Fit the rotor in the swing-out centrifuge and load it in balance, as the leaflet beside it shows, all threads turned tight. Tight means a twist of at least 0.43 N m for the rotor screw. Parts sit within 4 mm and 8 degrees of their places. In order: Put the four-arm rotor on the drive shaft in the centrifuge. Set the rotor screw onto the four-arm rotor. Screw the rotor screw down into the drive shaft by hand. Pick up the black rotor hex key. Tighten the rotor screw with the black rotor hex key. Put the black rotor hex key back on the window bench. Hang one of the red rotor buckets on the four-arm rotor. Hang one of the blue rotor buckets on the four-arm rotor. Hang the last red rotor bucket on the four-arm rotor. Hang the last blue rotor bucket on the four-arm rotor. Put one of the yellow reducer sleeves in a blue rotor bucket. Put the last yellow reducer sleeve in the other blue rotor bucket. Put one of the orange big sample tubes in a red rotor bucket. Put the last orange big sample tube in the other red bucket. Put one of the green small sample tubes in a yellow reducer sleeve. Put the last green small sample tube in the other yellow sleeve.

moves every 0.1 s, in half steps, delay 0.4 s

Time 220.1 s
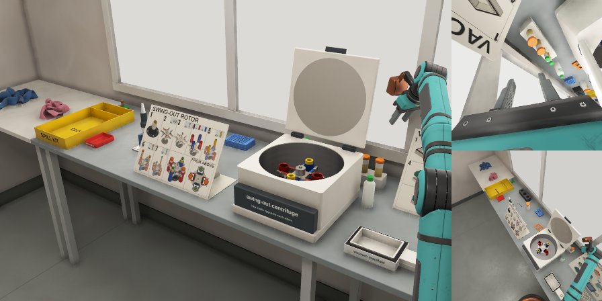C526 R652671647481589541410501457048

R478580498
R488548500
hold
R499506497
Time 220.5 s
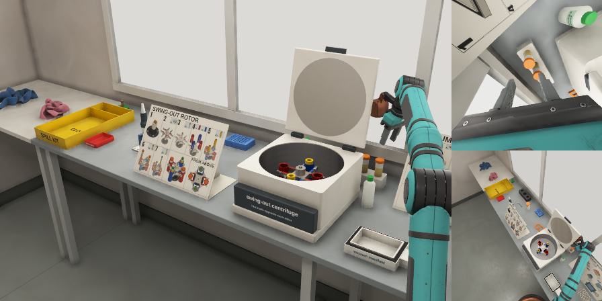C526 R646689647487597521416500446048

hold
hold
hold
R497512501
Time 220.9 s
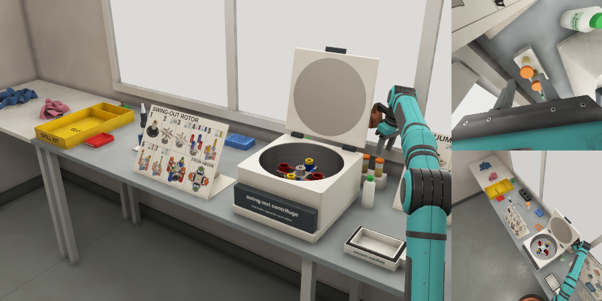C526 R644698647489598518417500445048

R495526504
R491544506
R492550509
R493548507
R495540504
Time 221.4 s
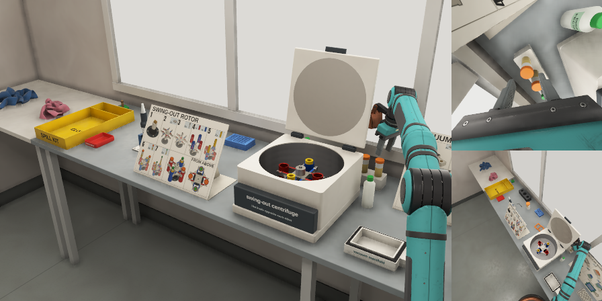C526 R644698647489598518417500445048

R496524502
hold
hold
hold
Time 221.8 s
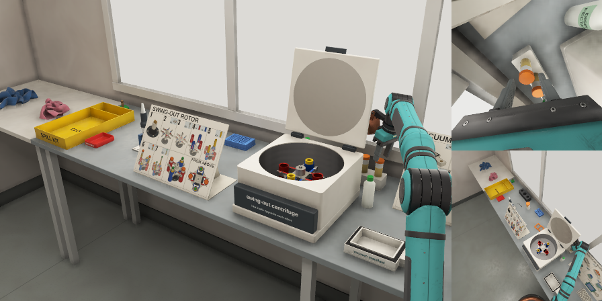C526 R642707649489598518417500445048

R499498497
hold
R499498497500500500482
R499496497
